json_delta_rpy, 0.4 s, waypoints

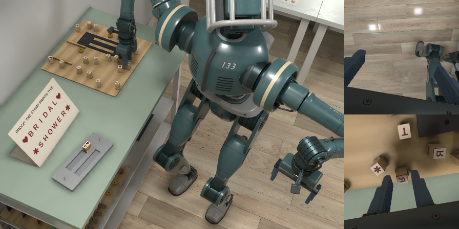R 52 -467 58, 0 0 -100, -95 -31 0, 30. L 296 434 302, 0 0 -100, 0 -100 0, 110. Base. Camera 1044 499 1456, -50 -35 -79, -63 78 5

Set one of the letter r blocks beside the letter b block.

{"right": {"position": {"x": 0.2, "y": 1.9, "z": -20.7}, "grip": 0.00}, "left": {"position": {"x": -0.1, "y": -0.3, "z": 0.2}}}
